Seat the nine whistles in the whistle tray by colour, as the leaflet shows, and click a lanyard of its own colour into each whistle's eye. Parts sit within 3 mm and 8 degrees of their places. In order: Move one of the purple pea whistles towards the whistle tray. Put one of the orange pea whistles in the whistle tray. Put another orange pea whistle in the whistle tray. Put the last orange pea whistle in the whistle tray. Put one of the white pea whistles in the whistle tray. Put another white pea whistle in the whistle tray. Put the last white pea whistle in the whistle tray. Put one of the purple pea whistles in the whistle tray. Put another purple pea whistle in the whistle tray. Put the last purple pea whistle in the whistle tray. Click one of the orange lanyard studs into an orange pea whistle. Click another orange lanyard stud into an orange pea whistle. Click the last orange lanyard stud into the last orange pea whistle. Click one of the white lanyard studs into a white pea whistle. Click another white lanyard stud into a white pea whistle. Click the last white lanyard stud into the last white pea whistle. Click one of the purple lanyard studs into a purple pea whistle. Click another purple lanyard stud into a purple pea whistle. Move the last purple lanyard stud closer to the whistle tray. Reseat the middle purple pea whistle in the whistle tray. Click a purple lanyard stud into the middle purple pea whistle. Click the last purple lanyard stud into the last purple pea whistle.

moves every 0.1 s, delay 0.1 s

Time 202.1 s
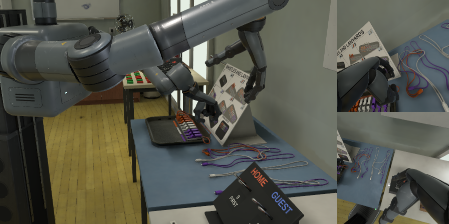C517 R537539456442574534579562500096t517487622i529606623m506607625r482607621e467522414 L537608567504600498414502449009t517471608i525436609m506456574r487460567e460547631

L494544481498478498500e511543470
L495530488499486499500
L497516494499492500500
L498507497
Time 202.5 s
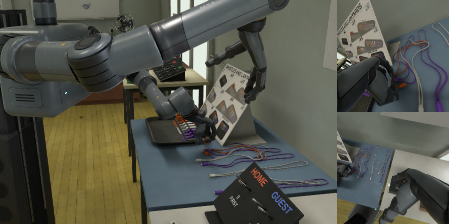C517 R537539456442574534579562500096t517487622i529606623m506607625r482607621e467522414 L535624559506600497432502426009t517471608i525436609m506456574r487460567e465566619

hold
hold
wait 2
L501502499t500501500i500499500
L501505496
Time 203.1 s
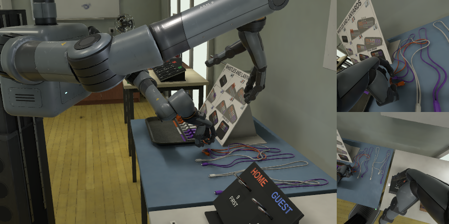C517 R537539456442574534579562500096t517487622i529606623m506607625r482607621e467522414 L535625559506600496434501425009t517471608i525436609m506456574r487460567e465567618

L501509495501500499500
L501512495
L500513497
L500511499
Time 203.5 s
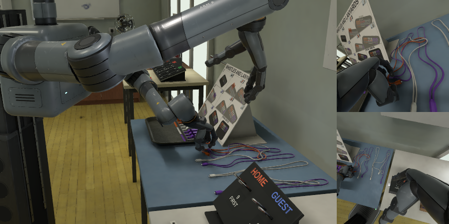C517 R537539456442574534579562500096t517487622i529606623m506607625r482607621e467522414 L535629557507600497434503425010t517472608i526435609m506456574r487460567e466570615

L500508500
L499505500
L497503499
L495501498
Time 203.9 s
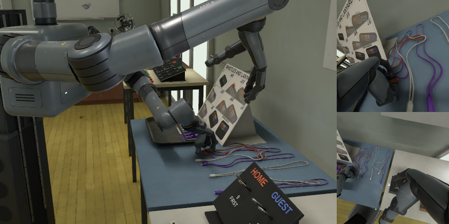C517 R537539456442574534579562500096t517487622i529606623m506607625r482607621e467522414 L535633557507600497434503425010t517472608i526435609m506456574r487460567e466571614

L494501497
L493503496
L494504497
L495503498
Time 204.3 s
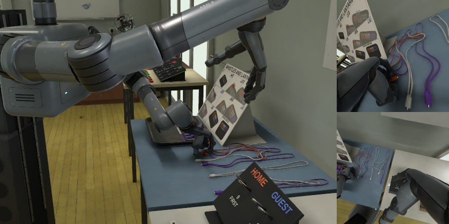C517 R537539456442574534579562500096t517487622i529606623m506607625r482607621e467522414 L533634556507600497434503425010t517472608i526435609m506456574r487460567e465572614

L497502498
hold
hold
Lt500498500i500502500
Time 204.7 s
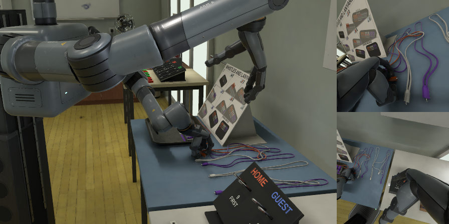C517 R536539456442574534579562500096t517487622i529606623m506607625r482607621e467522414 L532635555507600497434503425010t517472608i526435609m506456574r487460567e464573614

Lt500495500i500505500
Li500505500
Li500505500
Li500506500
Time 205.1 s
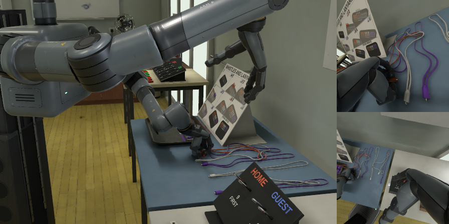C517 R536539456442574534579562500096t517487622i529606623m506607625r482607621e467522414 L532635555507600497434503425005t517468608i525439609m506456574r487460567e464573614

hold
Lt500503500i500501499
Lt500500499i500502498r500500499
Lt501498498i500503497m500500497r500500497
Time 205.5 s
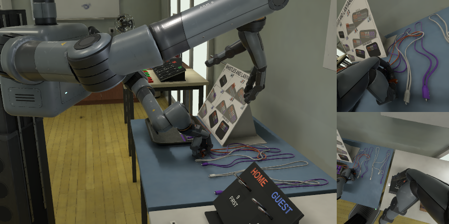C517 R536539456442574534579562500096t517487622i529606623m506607625r482607621e467522414 L532635555507600497434503425002t517468608i525443610m506456574r487460567e464573614

hold
Lt501496499i500504499m500500497r500500497
Lt500497499m500500497r500500497
Lm500500497r500500497
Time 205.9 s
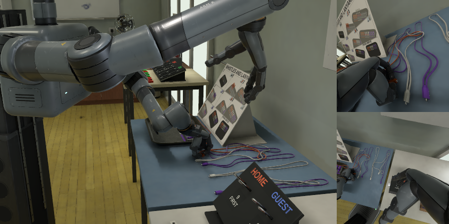C517 R537539456442574534579562500096t517487622i529606623m506607625r482607621e467522414 L532635555507600497434503425002t518468607i525444608m506456572r487460564e464573614

Lt500496499m500500497r500500497
L500496500i500504498m500500497r500500497
L500492500m500500497r500499498
L500487500e503494503
